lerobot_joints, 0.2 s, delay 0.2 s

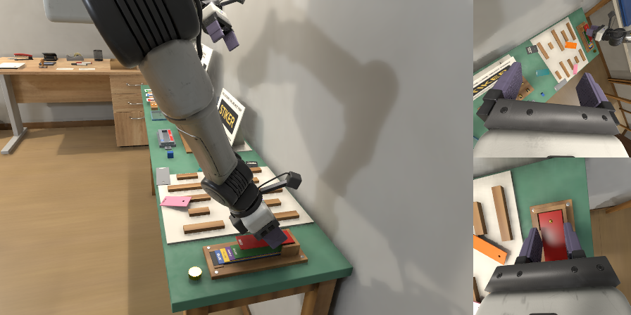R joints 27 76 -91 99 -28 -26 -64, 338 -487 44, 61 1 -79, 1 -100 -1, 39. L joints 39 33 -50 141 51 -84 -136, 362 35 372, 29 -61 -74, -67 -68 30, 94. Torso joints 528. Base. Camera 84 -975 465, 29 86 -42, 95 -29 6
{"right_j1.pos": 27.3, "right_j2.pos": 75.6, "right_j3.pos": -91.4, "right_j4.pos": 99.0, "right_j5.pos": -28.2, "right_j6.pos": -25.6, "right_j7.pos": -64.1, "right_grip.pos": 41, "left_j1.pos": 39.2, "left_j2.pos": 32.6, "left_j3.pos": -50.4, "left_j4.pos": 141.0, "left_j5.pos": 51.2, "left_j6.pos": -83.6, "left_j7.pos": -136.2, "left_grip.pos": 100, "t1.pos": 528.4, "forward.pos": 0.0, "left.pos": 0.0, "turn_left.pos": 0.0}

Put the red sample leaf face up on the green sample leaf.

{"right_j1.pos": 27.2, "right_j2.pos": 75.2, "right_j3.pos": -91.3, "right_j4.pos": 98.7, "right_j5.pos": -28.2, "right_j6.pos": -25.6, "right_j7.pos": -64.1, "right_grip.pos": 31, "left_j1.pos": 39.2, "left_j2.pos": 32.6, "left_j3.pos": -50.4, "left_j4.pos": 141.0, "left_j5.pos": 51.2, "left_j6.pos": -83.6, "left_j7.pos": -136.2, "left_grip.pos": 100, "t1.pos": 528.4, "forward.pos": 0.0, "left.pos": 0.0, "turn_left.pos": 0.0}
